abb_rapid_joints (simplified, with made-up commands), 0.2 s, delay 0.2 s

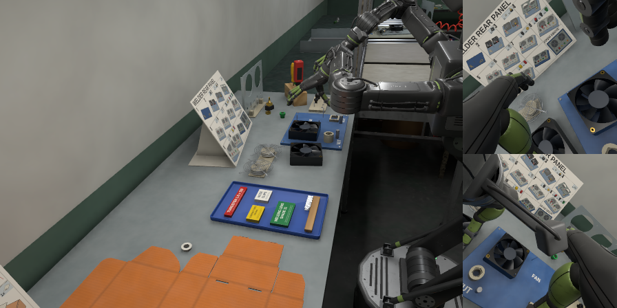R joints 136 47 -115 125 85 -69 73, 432 -152 266, -1 -1 -100, 100 8 -1, 96, tips 15 -17 119, 21 115 116, 4 120 114, -13 125 110, -29 120 89. L joints 91 15 -82 99 55 -92 81, 507 -27 186, 0 -2 -100, -100 1 0, 96, tips 15 28 113, 21 -122 114, 4 -122 115, -13 -123 111, -28 -118 91. Torso joints 423. Base. Camera 301 1297 690, 34 -82 -47, -93 -35 -7
T_ROB_R: MoveAbsJ [135.7,47.1,-114.8,124.6,85.4,-69.2,72.7], v10, fine, tool0;
T_ROB_R: g_MoveTo 96.0;
T_ROB_R: Set_thumb [15.4,-16.9,119.1];
T_ROB_R: Set_index [20.9,115.1,116.0];
T_ROB_R: Set_middle [3.9,120.3,114.1];
T_ROB_R: Set_ring [-12.6,124.9,109.6];
T_ROB_R: Set_little [-29.1,120.1,89.3];
T_ROB_L: MoveAbsJ [90.8,14.7,-81.7,99.0,55.2,-92.0,80.8], v10, fine, tool0;
T_ROB_L: g_MoveTo 96.0;
T_ROB_L: Set_thumb [15.2,28.4,113.1];
T_ROB_L: Set_index [21.0,-121.6,113.7];
T_ROB_L: Set_middle [3.9,-122.2,114.7];
T_ROB_L: Set_ring [-12.9,-123.5,110.9];
T_ROB_L: Set_little [-28.4,-118.1,91.3];
Set_torso [423.3];
Set_base [0.0,0.0,0.0];

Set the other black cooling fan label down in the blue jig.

T_ROB_R: MoveAbsJ [126.1,32.1,-115.7,119.7,76.0,-63.3,85.1], v300, fine, tool0;
T_ROB_R: Set_thumb [15.0,-31.2,111.7];
T_ROB_R: Set_index [20.9,123.6,112.5];
T_ROB_R: Set_middle [3.9,124.3,113.8];
T_ROB_R: Set_ring [-12.7,124.8,109.7];
T_ROB_R: Set_little [-29.1,120.1,88.8];
T_ROB_L: MoveAbsJ [94.1,29.7,-76.4,113.0,63.0,-96.6,77.8], v300, fine, tool0;
T_ROB_L: Set_thumb [15.1,28.4,113.1];
T_ROB_L: Set_index [21.0,-122.3,113.5];
T_ROB_L: Set_middle [4.0,-123.0,114.7];
T_ROB_L: Set_ring [-12.8,-123.4,110.9];
T_ROB_L: Set_little [-28.6,-119.5,90.5];
Set_base [0.0,-0.1,0.0];
